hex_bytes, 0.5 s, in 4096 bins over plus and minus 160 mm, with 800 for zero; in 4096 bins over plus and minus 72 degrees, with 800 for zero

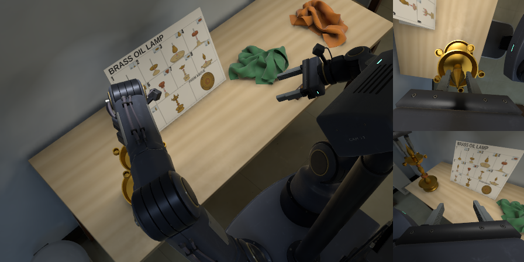R 250 910 754, -81 57 11, 14 0 99, 71. L -150 919 548, 0 100 0, 76 0 -65, 36. Base. Camera 1199, 0 84 55, 100 0 0

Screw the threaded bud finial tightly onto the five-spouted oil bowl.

8008008008008008005B58057FC7F980680491FFFF800800800
